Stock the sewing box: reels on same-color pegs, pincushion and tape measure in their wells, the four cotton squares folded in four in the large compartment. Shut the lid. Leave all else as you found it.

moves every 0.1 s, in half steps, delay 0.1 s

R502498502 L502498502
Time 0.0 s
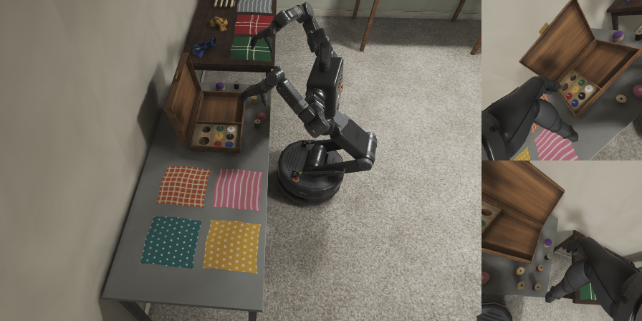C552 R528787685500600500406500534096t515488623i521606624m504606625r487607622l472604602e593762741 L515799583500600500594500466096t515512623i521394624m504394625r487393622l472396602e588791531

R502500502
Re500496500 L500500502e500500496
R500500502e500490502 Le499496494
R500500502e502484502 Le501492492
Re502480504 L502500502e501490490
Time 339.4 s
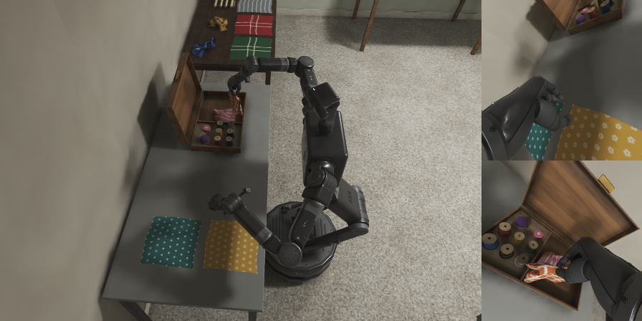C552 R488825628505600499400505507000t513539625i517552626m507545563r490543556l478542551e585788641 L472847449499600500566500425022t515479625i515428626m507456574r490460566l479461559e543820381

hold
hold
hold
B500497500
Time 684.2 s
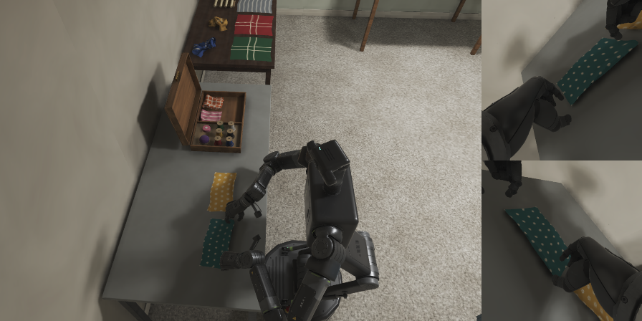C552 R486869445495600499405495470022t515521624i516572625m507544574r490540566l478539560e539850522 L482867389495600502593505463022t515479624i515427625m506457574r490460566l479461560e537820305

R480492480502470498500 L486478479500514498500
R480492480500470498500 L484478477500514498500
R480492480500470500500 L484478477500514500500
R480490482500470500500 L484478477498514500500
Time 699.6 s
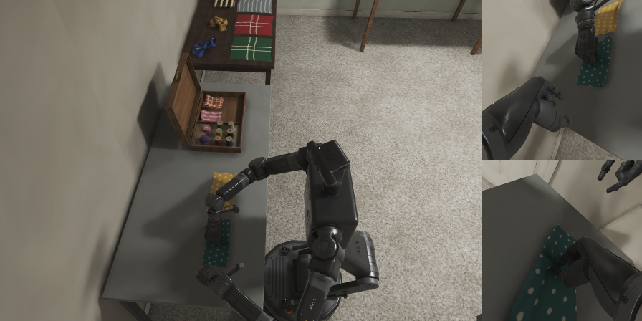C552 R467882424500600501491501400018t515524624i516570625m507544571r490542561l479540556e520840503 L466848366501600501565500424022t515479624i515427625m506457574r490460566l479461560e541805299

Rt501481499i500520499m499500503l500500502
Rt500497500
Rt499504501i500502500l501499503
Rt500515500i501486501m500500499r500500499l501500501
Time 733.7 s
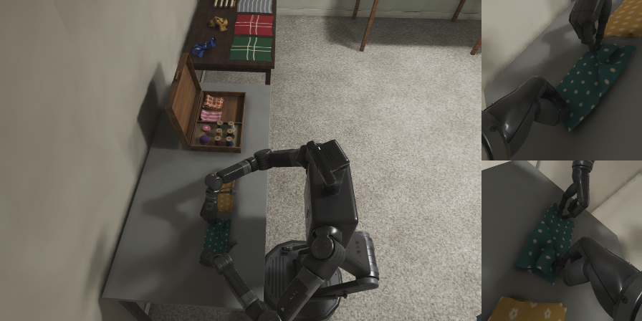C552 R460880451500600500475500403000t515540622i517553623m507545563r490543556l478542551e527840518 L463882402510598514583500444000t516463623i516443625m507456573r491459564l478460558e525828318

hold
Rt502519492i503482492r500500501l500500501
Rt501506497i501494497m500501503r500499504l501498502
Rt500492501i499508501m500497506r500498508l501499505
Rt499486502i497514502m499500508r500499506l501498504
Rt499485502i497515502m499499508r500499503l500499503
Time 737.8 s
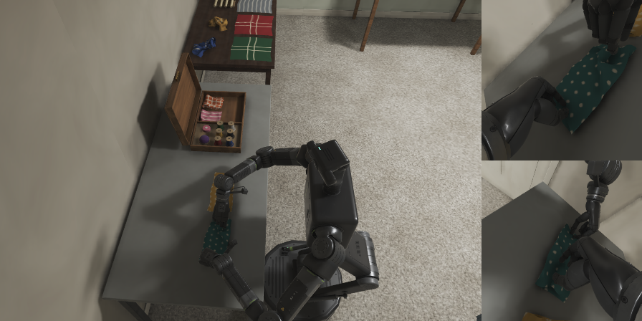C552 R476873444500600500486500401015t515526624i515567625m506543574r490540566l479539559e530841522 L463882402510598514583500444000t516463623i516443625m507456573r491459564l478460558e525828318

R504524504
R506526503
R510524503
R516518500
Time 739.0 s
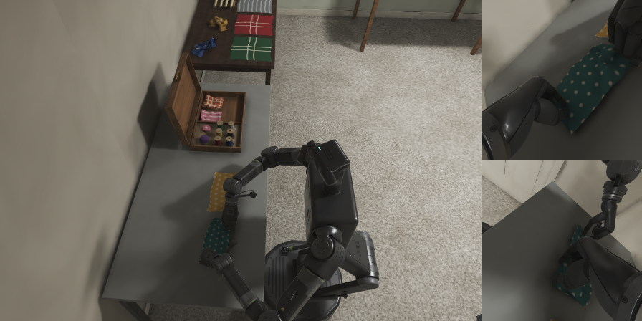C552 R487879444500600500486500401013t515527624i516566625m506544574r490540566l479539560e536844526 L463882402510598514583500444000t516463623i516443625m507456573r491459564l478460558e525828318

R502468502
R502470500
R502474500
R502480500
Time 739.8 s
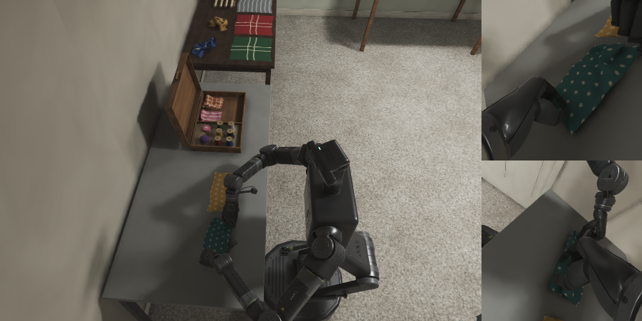C552 R487871444500600500486500401014t515526624i515567625m506543574r490540566l479539560e534842526 L463882402510598514583500444000t516463623i516443625m507456573r491459564l478460558e525828318

R502498500
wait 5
R502500500
hold
hold
hold
R498496498t500493500i500507500 L502498500
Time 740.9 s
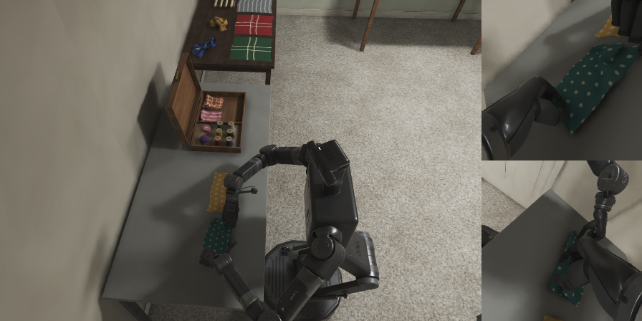C552 R487871444500600500486500401014t515526624i515567625m506543574r490540566l479539560e534842526 L463882402510598514583500444000t516463623i516443625m507456573r491459564l478460558e525828318

R496494496t500488500i500513500 L502492500
R491490495t500488500 L502480500
R487490493 L502468502
R485490489500502500500i500503500 L502458502t500503500i500497500m500500501r500500502l500500501
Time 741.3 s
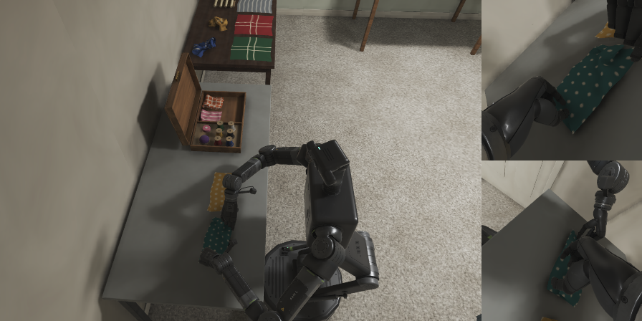C552 R485870443500600500486500401033t515514624i515580625m506543574r490540566l479539560e533841525 L463879402510598514583500444002t515465624i516441625m507456573r491459564l478460558e525827318

R483494486 L502454500
R482496484500504500500 L503454492498502502500
R482500482 L505460485498504502500l501501501
R482502482500504500500 L504468480496506504500
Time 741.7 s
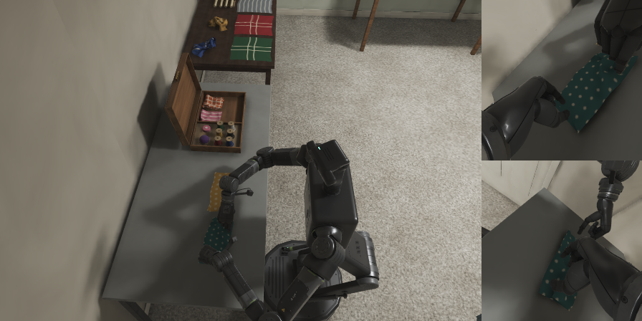C552 R481870439500600500484500401035t515513624i515581625m506543574r490540566l479539560e529841521 L463869399509599513582500442005t515468624i516439625m507456574r491459566l479461560e525823316

R482502482500504500500 L505476473494508505500
R482502484500504500500 L505480469492510505500
R484502483500504502500 L505482469494510505500
R484502483 L505482471494510505500
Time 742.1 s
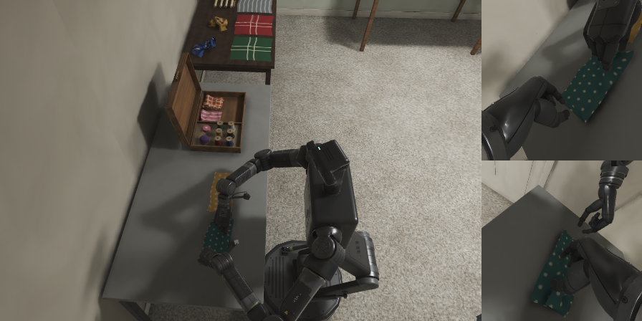C552 R477870435500600501481501402035t515513624i515581625m506543574r490540566l479539560e527841517 L464866393506599508578501437005t515468624i516439625m507456574r491459566l479461560e527819312

R484502481500504500500 L507482469494510505500
R482502482 L507482469492510505500
R482502484500504500500 L507484469493508507500
R482502484 L505482469495508507500
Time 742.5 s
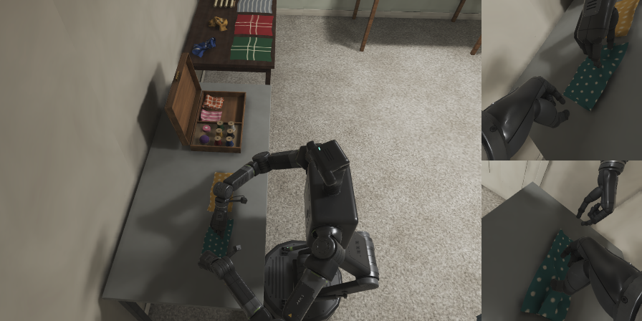C552 R473871431501600501479501402035t515513624i515581625m506543574r490540566l479539560e524841512 L464863386502600503573501432005t515468624i516439625m507456574r491459566l479461560e530816308

R482502484500504502500 L505482469494510505500
R484502481500504502500 L507480469494510503500
R484504483500504500500 L507480469496510502500
R487510485 L507478467498508502500
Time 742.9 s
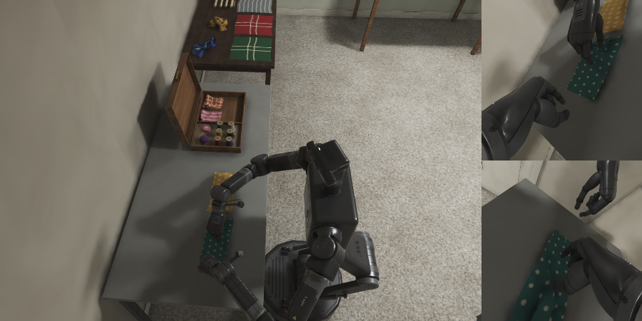C552 R469872428501600501477501403035t515513624i515581625m506543574r490540566l479539560e522840508 L465859380500600500569500428005t515468624i516439625m507456574r491459566l479461560e534813305

R489516489500502500500 L507478467500508502500
R493522495 L507476467500508500500
R498524498 L507476467500508500500
R500522500 L505478471500508500500
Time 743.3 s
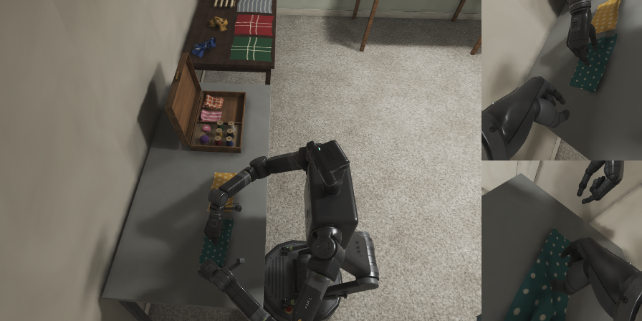C552 R467877426501600501476501403035t515513624i515581625m506543574r490540566l479539560e522841506 L466855373500600500565501424005t515468624i516439625m507456574r491459566l479461560e538810302

R502516502 L504482476500506500500
R502512502 L504488484500504500500
R502508502 L503492490
L504496498498502500500
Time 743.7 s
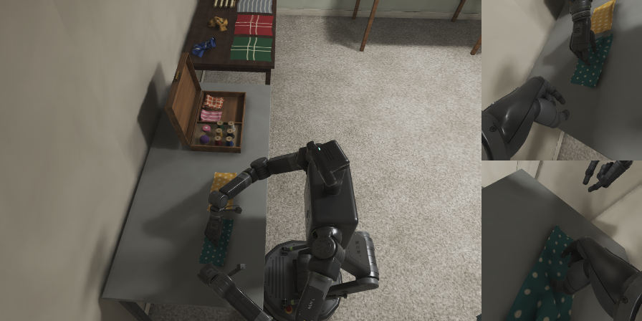C552 R467880426501600501476501403035t515513624i515581625m506543574r490540566l479539560e523843505 L466853369500600501562501422005t515468624i516439625m507456574r491459566l479461560e540808300

L502496500
hold
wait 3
R500496504
hold
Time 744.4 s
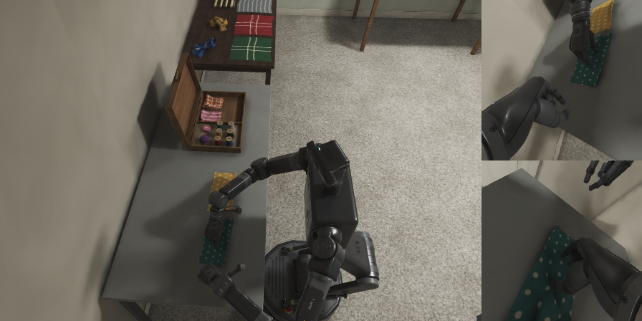C552 R467880426501600501476501403035t515513624i515581625m506543574r490540566l479539560e523843505 L466853368500600500562500421005t515468624i516439625m507456574r491459566l479461560e540808300

hold
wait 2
R502500502
R502502502
R502504502
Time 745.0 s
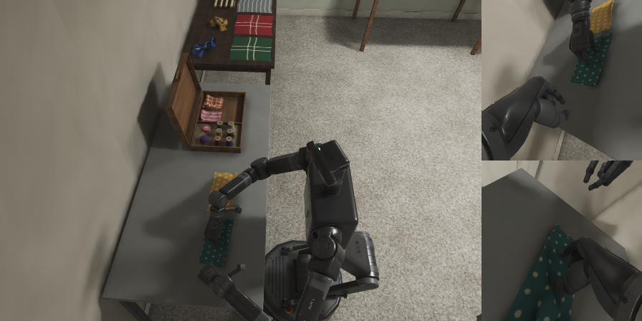C552 R467880426501600501476501403035t515513624i515581625m506543574r490540566l479539560e523843505 L466853368500600500562500421005t515468624i516439625m507456574r491459566l479461560e540808300

R502502502
R502502502
R502502502
R502504502
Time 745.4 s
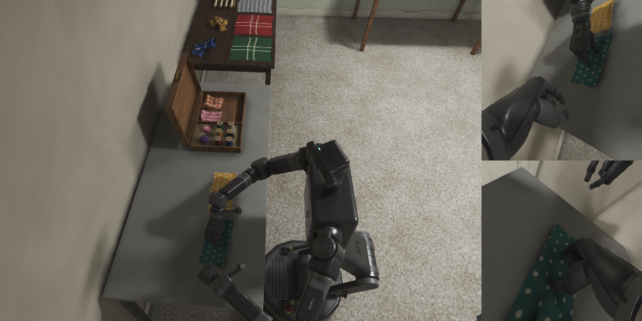C552 R467881426501600501476501403035t515513624i515581625m506543574r490540566l479539560e523843505 L466853368500600500562500421005t515468624i516439625m507456574r491459566l479461560e540808300

R502504502
hold
R502504502
hold
Ri499500500
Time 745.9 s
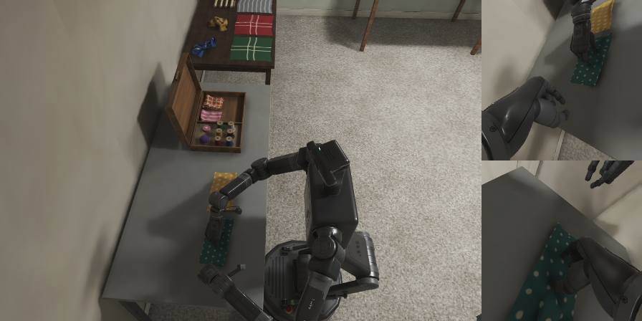C552 R468882426501600500476501403035t515513624i515580625m506543574r490540566l479539560e523843505 L467853368500600500562500421005t515468624i516439625m507456574r491459566l479461560e540808300

hold
hold
Rt500500501i500501501
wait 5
R500502502500502500500
hold
Ri500502500
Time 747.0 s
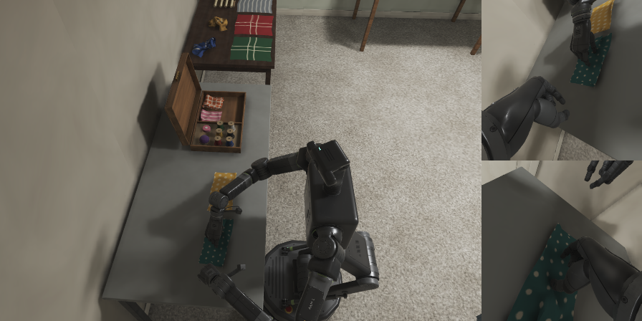C552 R467882426501600500475500403035t515513624i515581626m506543574r490540566l479539560e523844505 L467853368500600500562500421005t515468624i516439625m507456574r491459566l479461560e540808300

Rt500500499
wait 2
Ri500501499
hold
R502502502
Ri500501500
Rt500500501
Rt500503501i500498501
Rt500505501i500495501
Rt500505500
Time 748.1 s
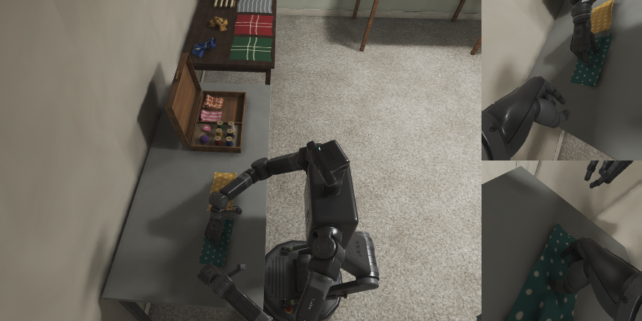C552 R467882426500600500475501403033t515514625i515580626m506543574r490540566l479539560e523844505 L466853368500600500562500421005t515468624i516439625m507456574r491459566l479461560e540808300

Ri500495500
Rt500504500i500494500
Rt500504500
Rt500505500i500494500
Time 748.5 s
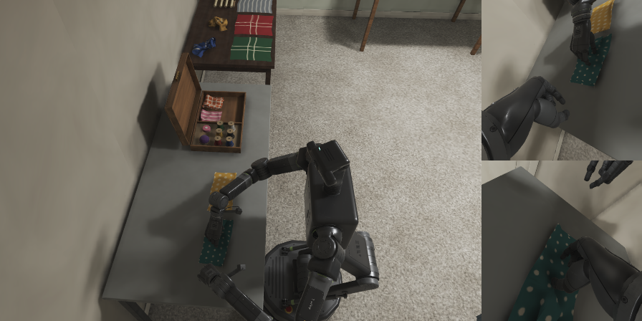C552 R467881426500600500475500403028t515517625i515576626m506543574r490540566l479539560e523844505 L466853368500600500562500421005t515468624i516439625m507456574r491459566l479461560e540808300

Rt500505500i500493500
Rt500505500i500493500
Rt500505500i500493500
Rt500506499i500492499
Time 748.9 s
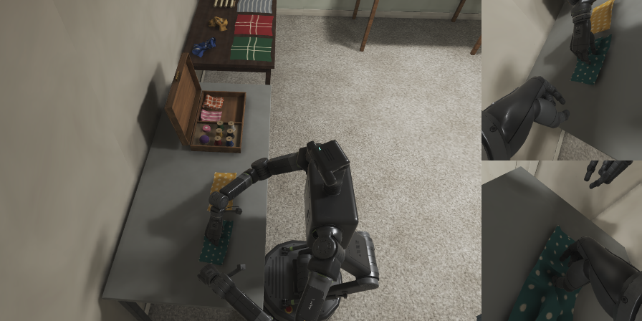C552 R467881426500600500475500403020t515522625i515569626m506543574r490540566l479539560e523844505 L466853368500600500562500421005t515468624i516439625m507456574r491459566l479461560e540808300

Rt500506499i501492499
R502502504t500506500i501493500
hold
Rt500504500i500495500
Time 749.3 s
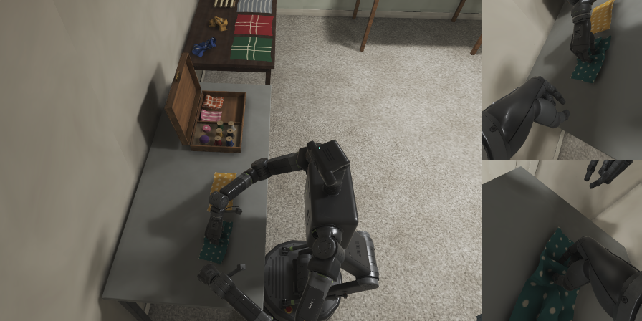C552 R467881426500600500475500403011t515527624i516562626m506543574r490540566l479539560e523844505 L466853368500600500562500421005t515468624i516439625m507456574r491459566l479461560e540808300

Rt500505500i501493500
Rt500506500i501493500
R502504504t500506500i501492500
Rt500506499i501492498
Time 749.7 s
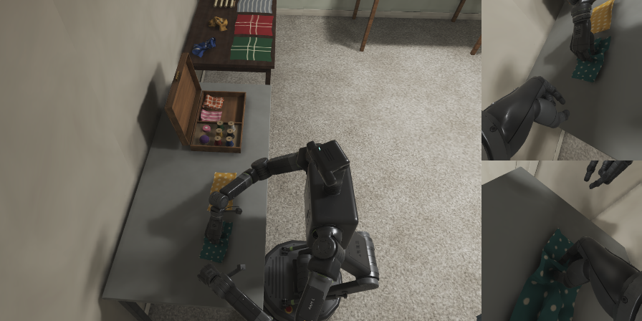C552 R467881426500600500475500403003t515532625i516557627m506543574r490540566l479539560e523844505 L466853368500600500562500421005t515468624i516439625m507456574r491459566l479461560e540808300

R502504504t500507500i501491498
hold
R500502502t501508498i501492498r500500499
Rt502519493i504481492m500500497r500500497l500500498
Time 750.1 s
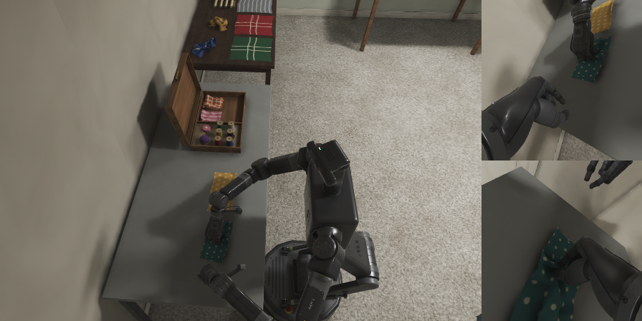C552 R468881426500600500475501403000t515535626i517551626m506543574r490540566l479539560e523843505 L467853368499600500562500421005t515468624i516439625m507456574r491459566l479461560e540808300

Rt504529487i506471485l501500497
Rt504531486i506470484m500500497r500500497
Ri506471484m500500497r500500497l501501497
Rm500500497r500500497
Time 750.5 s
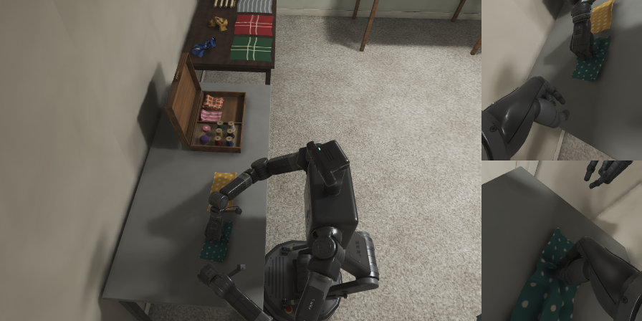C552 R467881426500600500475501403000t515536625i517549625m506543570r490540562l479539556e523843505 L466853368500600500562500421005t515468624i516439625m507456574r491459566l479461560e540808300

Ri506471483m500500497r500500497l500500498
Rm500500497r500500497l500500498
Rm500500497l500500498
Rm500500497r500501498l500501498
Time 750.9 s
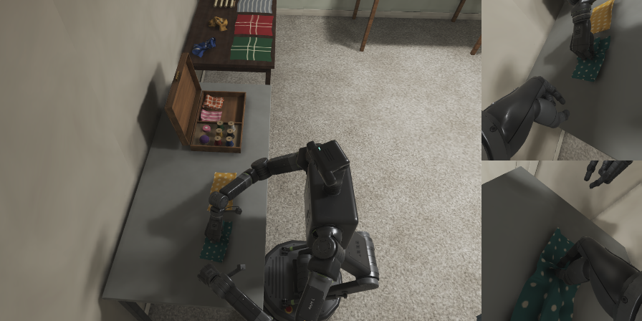C552 R467881426500600500475501403000t515537625i517550625m506544566r490540559l479540553e523843505 L466853368500600500562500421005t515468624i516439625m507456574r491459566l479461560e540808300

R502504502i506470483m500500497l500501498
Rm500501498r499501498
Rm500501498r499501499l500501499
R502502504m500501499l500501499
Rr500502499
hold
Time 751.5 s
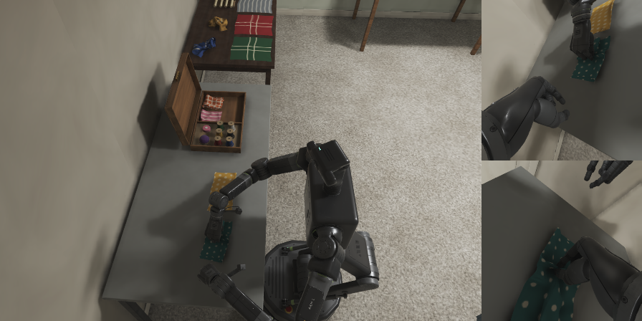C552 R467881426500600500475501403000t515537625i517550625m506545563r490542556l478542551e523843505 L466853368500600500562500421005t515468624i516439625m507456574r491459566l479461560e540808300

hold
R502504502
hold
hold
R502502502
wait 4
R502496502
R502494502
R502486502
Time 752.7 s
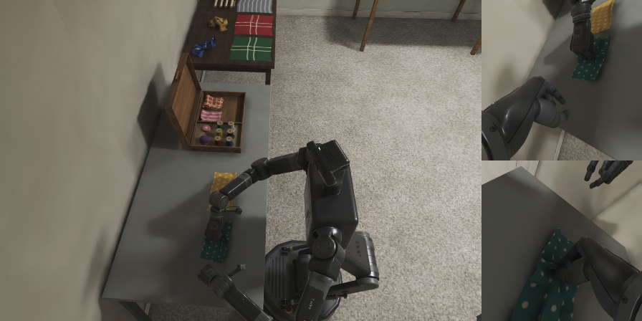C552 R467881426501600501475501403000t515537625i517550625m506545563r490543556l478542551e523843505 L466853368500600500562500421005t515468624i516439625m507456574r491459566l479461560e540808300

R502476502
R502468502
R502466502
R502464502
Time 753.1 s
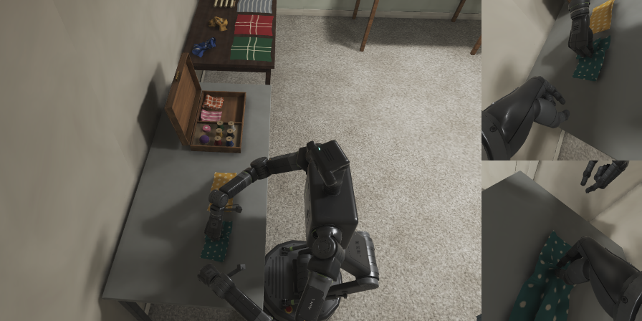C552 R468876426500600501475501403000t515537625i517550625m506545563r490543556l478542551e522842506 L466853368500600500562500421005t515468624i516439625m507456574r491459566l479461560e540808300

R502464502
R502468502
R502474502
R502480502
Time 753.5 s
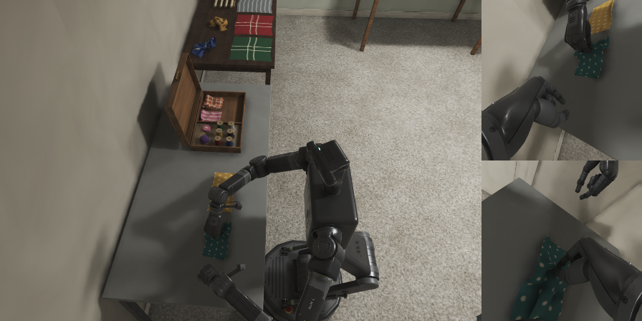C552 R468870426500600500475501403000t515537625i517550625m506545563r490543556l478542551e521839506 L466853368500600500562500421005t515468624i516439625m507456574r491459566l479461560e540808300

R500486502
hold
hold
hold
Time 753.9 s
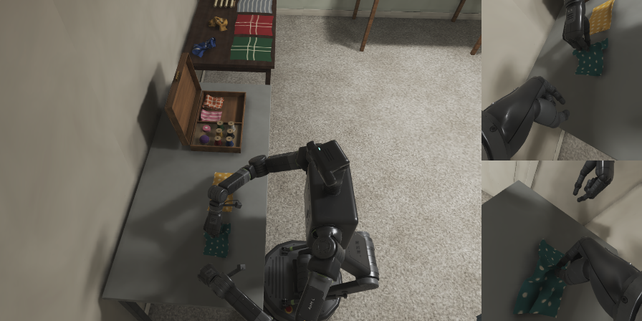C552 R467868426501600501475501403000t515537625i517550625m506545563r490543556l478542551e520839506 L466853368500600500562500421005t515468624i516439625m507456574r491459566l479461560e540808300

R502492502
R502484502
R502474502
R502466502
R502456502
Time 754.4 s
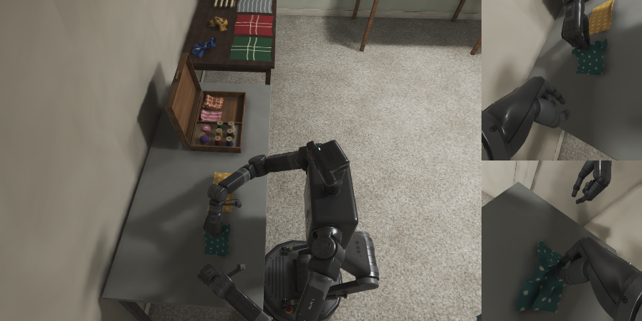C552 R467865426500600500475501403000t515537625i517550625m506545563r490543556l478542551e519837506 L466853368500600500562500421005t515468624i516439625m507456574r491459566l479461560e540808300

R502448502
R504446502
R504448502500502500500
R506454503500508500500
